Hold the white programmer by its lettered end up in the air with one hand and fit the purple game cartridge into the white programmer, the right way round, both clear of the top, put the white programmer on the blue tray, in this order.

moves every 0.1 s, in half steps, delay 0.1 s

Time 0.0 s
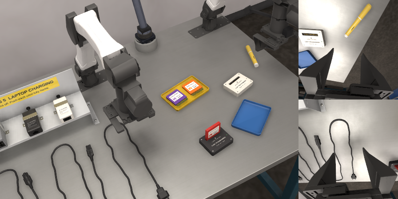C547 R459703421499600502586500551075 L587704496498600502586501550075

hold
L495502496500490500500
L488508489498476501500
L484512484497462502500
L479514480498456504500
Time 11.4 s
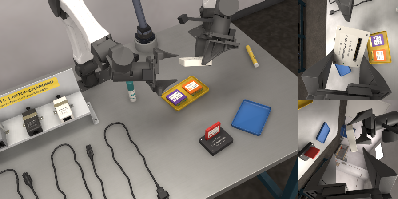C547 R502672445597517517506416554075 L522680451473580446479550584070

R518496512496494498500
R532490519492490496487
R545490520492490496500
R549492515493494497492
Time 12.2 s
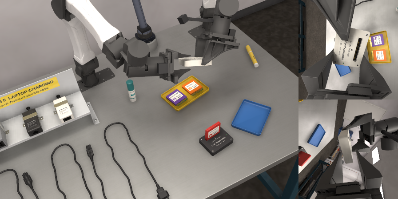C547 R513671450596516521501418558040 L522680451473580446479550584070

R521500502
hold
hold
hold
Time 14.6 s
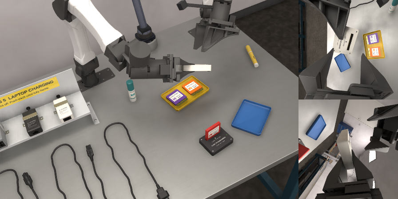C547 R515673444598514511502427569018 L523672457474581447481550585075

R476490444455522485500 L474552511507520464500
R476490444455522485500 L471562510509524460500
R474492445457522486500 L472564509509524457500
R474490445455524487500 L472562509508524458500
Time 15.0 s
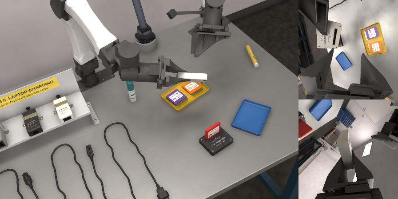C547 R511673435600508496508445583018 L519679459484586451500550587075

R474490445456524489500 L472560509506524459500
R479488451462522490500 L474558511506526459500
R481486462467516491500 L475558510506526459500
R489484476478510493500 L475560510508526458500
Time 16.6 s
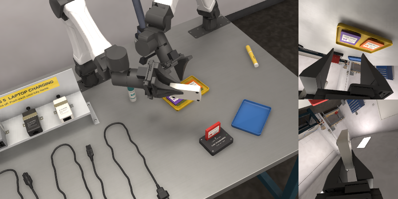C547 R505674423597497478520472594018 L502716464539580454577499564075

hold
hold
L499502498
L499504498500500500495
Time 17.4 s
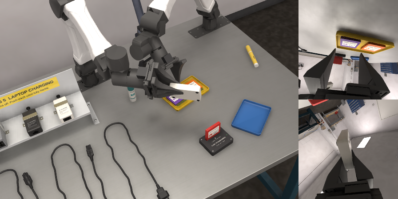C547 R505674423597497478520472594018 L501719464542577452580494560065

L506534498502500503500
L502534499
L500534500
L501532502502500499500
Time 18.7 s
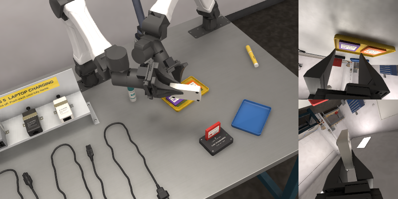C547 R505674423597497478520472594018 L501721463542578453579495561065

hold
L500508500
L500514500
L500520500
L501524502
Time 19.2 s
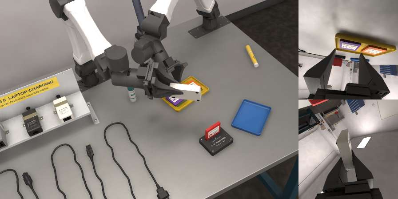C547 R505674423597497478520472594018 L501721463542578453579495561065

L504526502
L504530502
L502532503
L502532503
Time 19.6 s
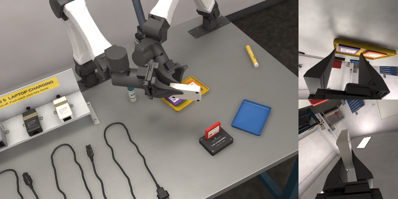C547 R505674423597497478520472594018 L501725463542578453579495562065

L501524502
hold
hold
L502510499503500501475
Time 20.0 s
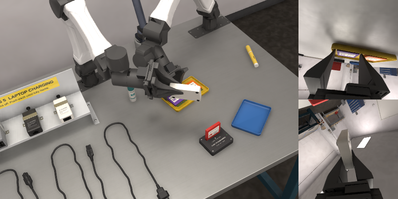C547 R505674423597497478520472594018 L501727463542578453579495562065

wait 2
L501510502
L501506502
R499490498 L502482503
R502490503493500497500 L506454508503502501500
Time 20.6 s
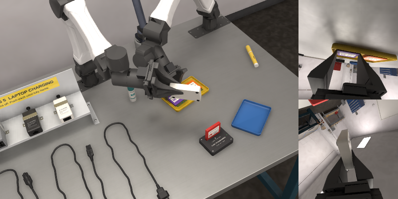C547 R505674423597497478520472594018 L501727463542578453579495561056

R509490520489494495500 L512424518504508499500
R519488542483484492500 L519400528504518499500
R531484573478474489500 L534386539505528497500
R540480594471466486500 L546382549507536495500
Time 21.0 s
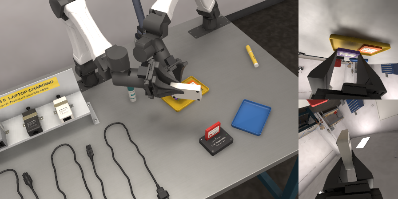C547 R507674426598496481517475595018 L503718466541579454581492558056

R542482607470464484500 L555386562509540492500
R543482611469462483500 L557392565510542490500
R540486608470464482500 L561396553509544489500
R538492598474466484500 L561398533508544490500
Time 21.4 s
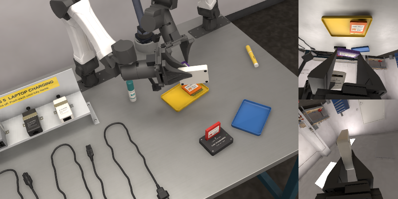C547 R514672443599487502496489599018 L511699475533580449592487538056

R528494573479476488500 L558412511503538491500
R517494546486484490500 L547428494502530492500
R508492526 L529452490
hold
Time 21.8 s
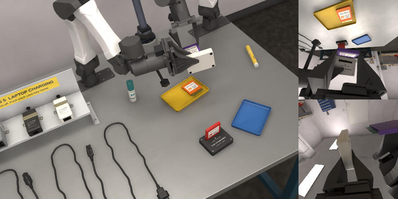C547 R519672456596482519480500598018 L521684478525580446597480516056

hold
hold
L505494482497502502500
L505498465
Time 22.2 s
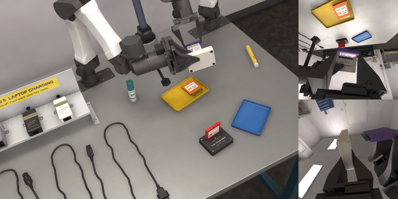C547 R519672457596481521479501598018 L522682477524580445597479512056

L507500457496502501500
L504502461
L502504472498500501500
L502502479
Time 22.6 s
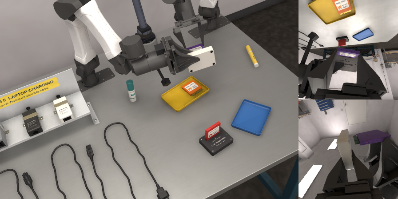C547 R519672457596481521479501598018 L523682472524579443597479512056

hold
hold
hold
L500498490
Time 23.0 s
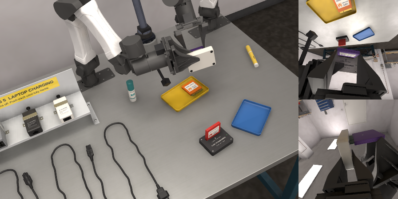C547 R519672457596481521479501598018 L524682470523579444597480512056

L502498489
L503500486
L501500487
L500498486
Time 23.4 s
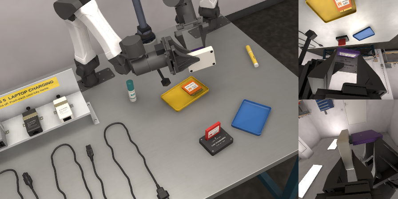C547 R519672457596481521479501598018 L524682469523579444597480512056

L499498488
L499498488
L499498488
hold
hold
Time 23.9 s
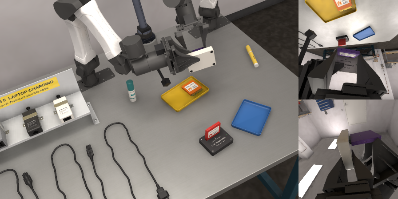C547 R519672457596481520479502598018 L524682468524579444597480512056

R500492510498496497500 L502496479496498501500
R496492519499490498500 L505492465490498500500
R495496545501478502500 L506480442480494502500
R492502581503462508500 L508466419466490504500
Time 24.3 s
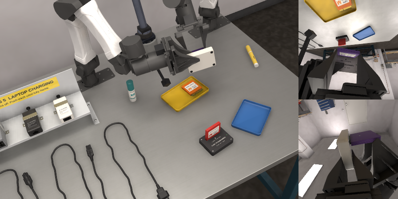C547 R519672457596481520480501598018 L524682467524579444597479512056

R484512618506444513500 L509442389447486507500
R471524656510424518500 L507414359429484510500
R454532691513406525500 L513388331411478512500
R437542723515388533500 L518362308395474514500
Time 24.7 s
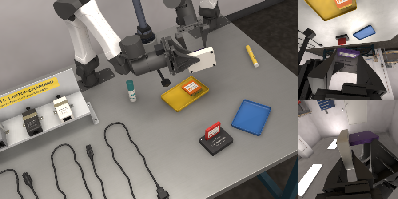C547 R519671458596481522478502598018 L524682466524579443597480513056

R421550746516374540500 L523340290382470515500
R408558762517364546500 L527322278372466518500
R405560761517362546500 L528318279372466518500
R409562756517366546500 L529322284374466518500
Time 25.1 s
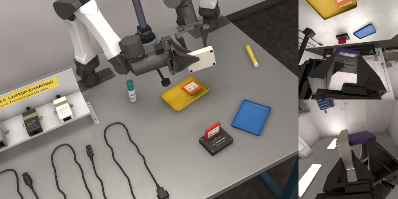C547 R519671459595480524476502597018 L525682465524578442597480514056

R422556736517378542500 L524342299385470516500
R435552709513392537500 L518366318398474514500
R453542675510412529500 L513394346416480512500
R472532636509432520500 L508424378436484510500
R484524593507454514500 L504448415457490508500
R493512551503476508500 L503474452476494504500
R499502503500500500500 L503498498499498503500
R500492461497520495500 L502516538519502499500
R499488452495524493500 L502518545522502500500
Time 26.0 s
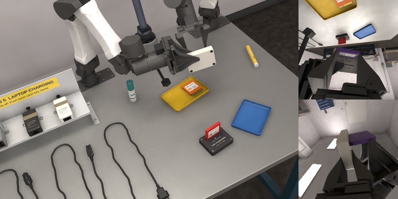C547 R519671457596481521479503598018 L525682466524579443597479512056

R498488458495520493500 L500516539519502499500
R501490480497510495500 L502508518510500500500
R502494499498500497500 L501502502501498502500
R501494502499500498500 L496500498
L496502498501500502500
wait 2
L496502498498500501510
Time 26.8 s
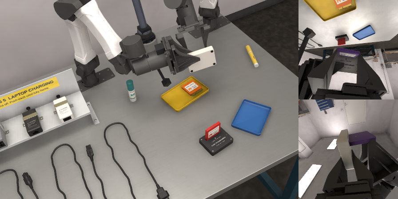C547 R519672457596481521479503598018 L525682466524579444597479512056

hold
hold
hold
R499494498501500497500 L499500506500500500504
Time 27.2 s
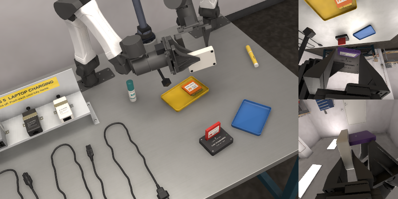C547 R519672457596481521479503598018 L525682466524579444597479512066

R499492498504500499500 L497494524502506496500
R499490503510498500500 L495488545505512489504
R498488504518496502500 L492478549508524483500
R498484504523494501500 L491474540509532477500
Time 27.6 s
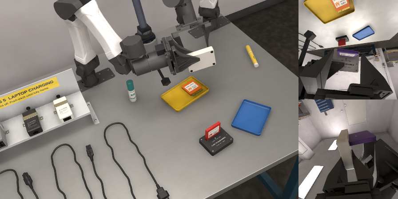C547 R519672457596482520479497598018 L524682470524579444597476507074

R498482504527492504500 L492472527512538475500
R498484504529492504500 L493470522512540475500
R496488505531494506500 L491466516510542476500
R496492505532494507500 L494468512510542479500
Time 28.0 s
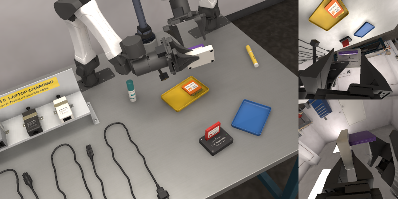C547 R519672458596482522475480595018 L522677475522580444592463484074

R497494507532492507500 L494470509509544482500
R497494507532492507500 L495470506510546486500
R496494508532492507500 L493470505509546489500
R495494506532494507500 L492470503509548492500
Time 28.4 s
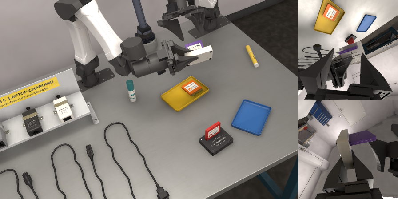C547 R518672459596484522473459587018 L522673476517581444580456459074

R495494506532494507500 L491470501507548493500
R495496506532494507500 L493472500507550495500
R495498506532492507500 L495474496506548498500
R495500506533492506500 L498478494506548501500
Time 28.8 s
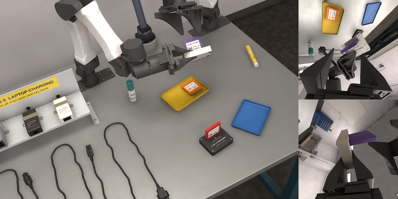C547 R517673461596485523473442577018 L520669476504584446563455436074

R496502508533492506500 L497480492505548504500
R495500511532494507500 L499482491505548507500
R492500510532494507500 L500484490504548509500
R493502507532494507500 L500484490503548512500
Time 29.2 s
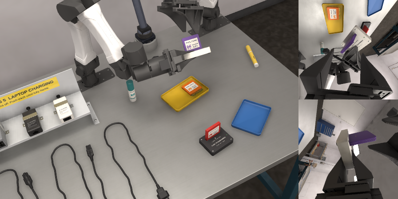C547 R516674463596486524473426562018 L520667475488586451543460419074

R494504512535492508500 L500486490503548515500
R494504509532492507500 L501494487501546516500
R495500506528494505500 L504514481500540514500
R495498506522494504500 L507532475499532513500
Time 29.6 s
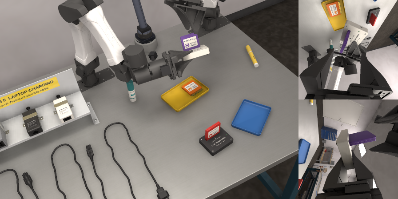C547 R515676464596487526476414545018 L520665473468585458523464410074

R496496505514496503500 L511546473501520509500
L510550476501512504500
L508538483
R499498498
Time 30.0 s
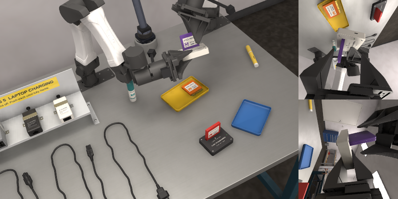C547 R515676465595487527477410537018 L522672469460583462513464407074

hold
hold
L501504497498500504500
L502508496496502505500
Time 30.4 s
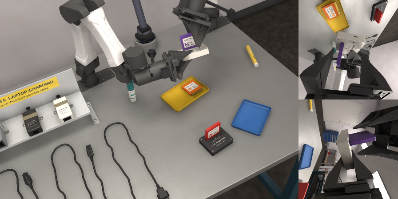C547 R515676465595487527477410537018 L522674468460583462513464407074

L502508496495502503500
L502508496495502503500
L503512493495502503500
L504518492
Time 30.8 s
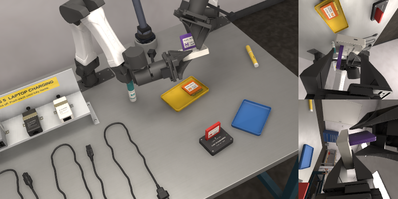C547 R515676465595487527477410537018 L522676468458582461513463408074

L503526491
L503528491500500500500
L503518493
hold
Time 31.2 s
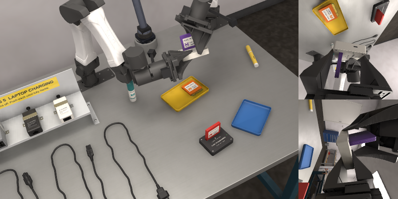C547 R515676465595487527477410537018 L523680466457582461513463408074

hold
hold
L500504500500500500481
hold
L503504498
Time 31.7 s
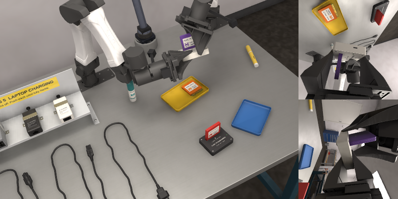C547 R515676465595487527477410537018 L523680466457581461513462408070

hold
R498496501502500499522
hold
hold
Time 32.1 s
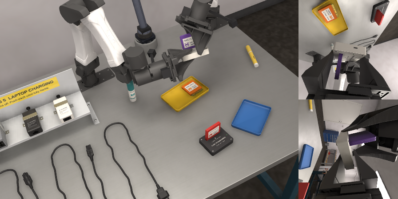C547 R515676465595487527477410537039 L523680466457581461513462408070

R497496499499500498500
R481500496
R449506489
R424508474499502498506 L505506494501498502500
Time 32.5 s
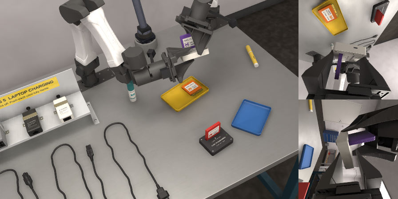C547 R513676465595487527477410537040 L523680466457581461513462408070

R414506460499508498500 L514512488502494503500
R420504443499514498527 L527522476506486505500
R429502428499522498500 L546534461507476507500
R446500428499524498507 L561542448508466512500
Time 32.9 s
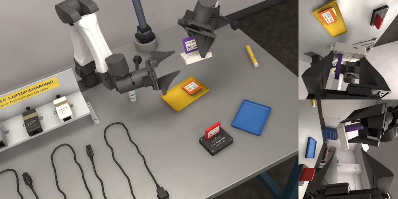C547 R500678457597486521479410538073 L526683464458582462518466408070

R463498443500522500500 L570544440507460514500
R478500464500514500500 L575544436507458514500
L577546435507458514500
L577546435507458517500
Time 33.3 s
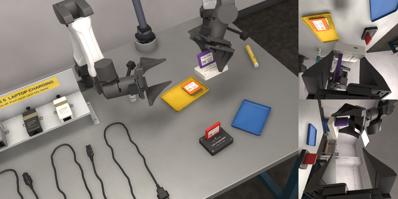C547 R494677447598486510483410541075 L538693456462583459541475412070

L575548436507458517500
L575550436507458517500
L577552435507458517500
L577552432506458515500
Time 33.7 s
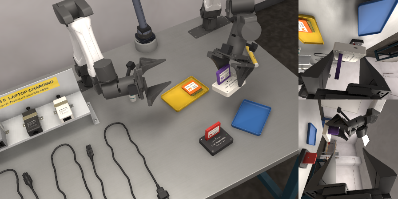C547 R494677447598486510483410541075 L551702446466582455564485424070

L579550431506458515500
L568544436506462515500
L558532446503468512500
L538520464501478509500
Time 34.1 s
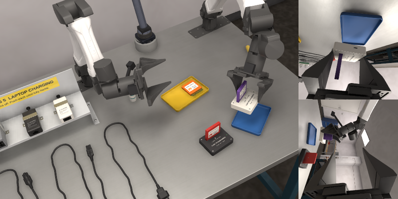C547 R494677447598486510483410541075 L563711436470582452581496441070

L521508478
hold
hold
hold
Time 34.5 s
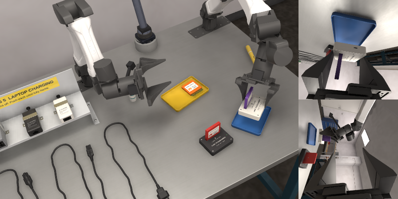C547 R494677447598486510483410541075 L566714434471582451585498447070

L500514490
L500536490497500502500
L505554494
L501556497499500503500
L501550497
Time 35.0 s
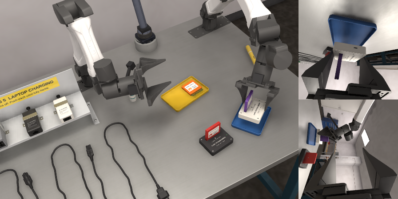C547 R494677447598486510483410541075 L567719433471582451585498447070

L501544497
L501534497
L501522494
L501512494
